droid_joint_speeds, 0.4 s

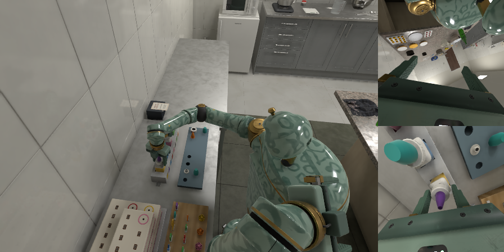R joints 90 46 -71 90 -142 125 119, 556 -281 938, 0 0 -100, -85 53 0, 51. L joints 118 4 9 83 -132 -144 32, 184 264 1436, -84 -25 -48, -5 -84 54, 110. Torso joints 258. Base. Camera 483 421 1846, -8 -72 -69, -99 11 0

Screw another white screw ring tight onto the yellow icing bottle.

[0.21, 0.03, -0.31, -0.02, 0.31, -0.24, -1.71, 0.54, 0.00, 0.00, 0.00, 0.00, 0.00, -0.01, 0.00, 0.00, 0.000, 0.000, 0.000, 0.000]
